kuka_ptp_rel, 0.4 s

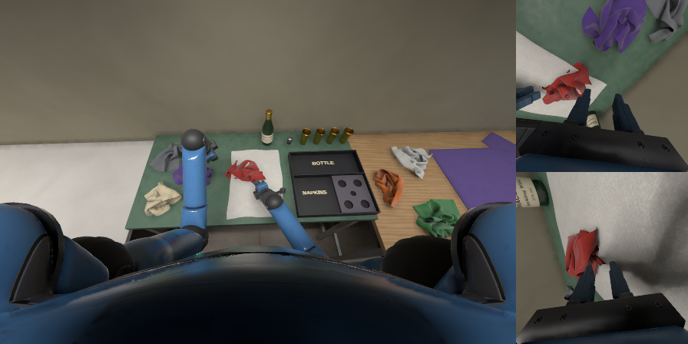R joints -30 -8 92 -5 -36 -83, 489 4 86, 67 32 -67, -61 -28 -74, 29. L joints -1 11 116 -1 -102 -58, 557 207 280, 42 0 -91, 78 51 36, 41. Torso joints 806. Base. Head 0 60. Camera 97 0 915, 50 0 -87, 0 -100 0

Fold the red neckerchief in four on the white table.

R: PTP_REL {A1 -0.31, A2 2.09, A3 -4.94, A4 -0.76, A5 2.73, A6 0.99}
R: GRIP(25.7)
L: PTP_REL {A1 0.06, A2 0.14, A3 -0.31, A4 0.05, A5 0.11, A6 -0.04}
